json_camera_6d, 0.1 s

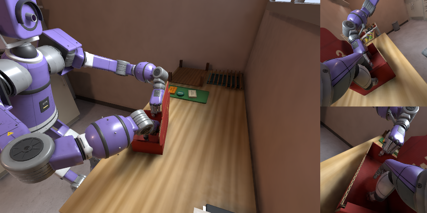R -47 152 705, 3 81 59, 30 -57 77, 29, tips 15 17 124, 15 78 125, 7 44 73, -10 40 64. L -30 44 797, 0 89 46, 17 -45 88, 0, tips 16 -39 122, 17 -57 124, 7 -45 62, -10 -43 56. Base. Camera 1372, -2 -81 -59
{"right": {"position": [-0.047, 0.152, 0.705], "rotation": [-0.954, -0.154, 0.258, 0.299, -0.566, 0.769], "gripper": 0.029, "thumb": [0.015, 0.017, 0.124], "index": [0.015, 0.078, 0.125], "middle": [0.007, 0.044, 0.073], "ring": [-0.010, 0.040, 0.064]}, "left": {"position": [-0.030, 0.044, 0.797], "rotation": [-0.985, -0.075, 0.152, 0.170, -0.452, 0.876], "gripper": 0.000, "thumb": [0.016, -0.039, 0.122], "index": [0.017, -0.057, 0.124], "middle": [0.007, -0.045, 0.062], "ring": [-0.010, -0.043, 0.056]}, "base": [0.000, 0.000, 0.000]}

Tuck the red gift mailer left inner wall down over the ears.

{"right": {"position": [-0.048, 0.166, 0.712], "rotation": [-0.955, -0.158, 0.250, 0.295, -0.566, 0.769], "gripper": 0.038, "thumb": [0.015, 0.010, 0.125], "index": [0.015, 0.083, 0.126], "middle": [0.007, 0.044, 0.072], "ring": [-0.010, 0.040, 0.064]}, "left": {"position": [-0.030, 0.058, 0.806], "rotation": [-0.986, -0.081, 0.147, 0.168, -0.464, 0.870], "gripper": 0.000, "thumb": [0.017, -0.051, 0.118], "index": [0.019, -0.044, 0.119], "middle": [0.007, -0.045, 0.063], "ring": [-0.010, -0.043, 0.056]}, "base": [0.000, 0.000, 0.000]}
